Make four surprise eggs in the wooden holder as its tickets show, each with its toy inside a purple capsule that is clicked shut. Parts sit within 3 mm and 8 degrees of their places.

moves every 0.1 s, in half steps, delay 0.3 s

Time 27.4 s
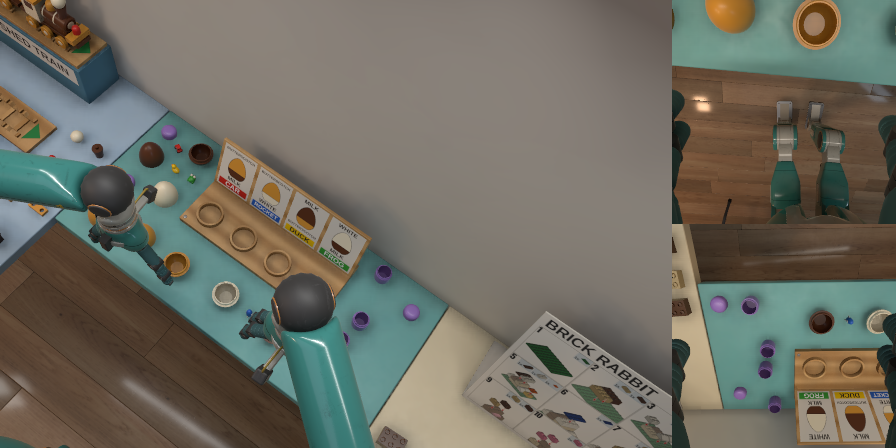C563 R512736309500600500416500554126t500425646i512574647m488574647e529701240 L443767358500600500584500446126t500575645i512426647m488426647e370723364

hold
B505500499
B516501497
B532502494
B545503491
B554503489
B556503489
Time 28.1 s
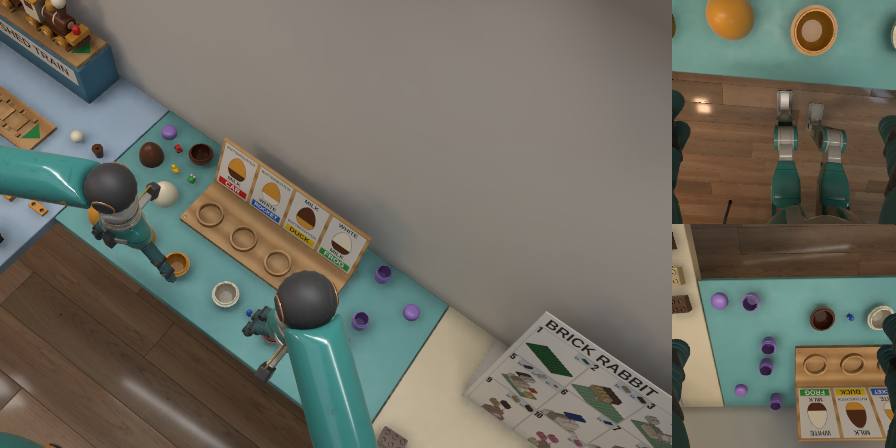C563 R515735313500600501416500555126t500425646i512574647m488574647e532701244 L447766362501600501584500445126t500575645i512426647m488426647e375723370

B553503490
B545503492
B532502494
B515501497
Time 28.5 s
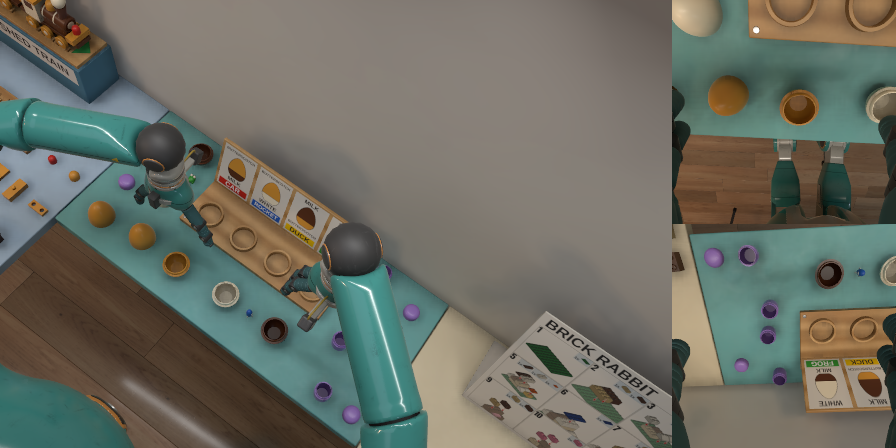C563 R528736329500600500418500557126t500425646i512574647m488574647e541701257 L462767380500600500582500443126t500575645i512426647m488426647e386723386

hold
hold
hold
hold
